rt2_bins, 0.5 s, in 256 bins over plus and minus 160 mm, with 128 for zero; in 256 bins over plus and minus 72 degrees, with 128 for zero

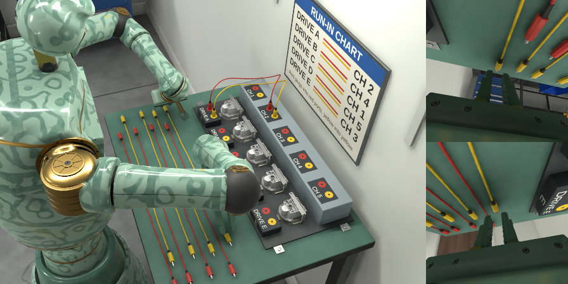R 404 -232 42, 0 -60 -80, 100 1 0, 18. L 397 309 41, -1 60 -80, -100 -1 0, 18. Base. Camera 124 -855 1052, 25 66 -71, 94 -35 0

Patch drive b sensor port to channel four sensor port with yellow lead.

0 128 127 109 128 129 129 213 128 129 109 128 128 128 213 128 128 128
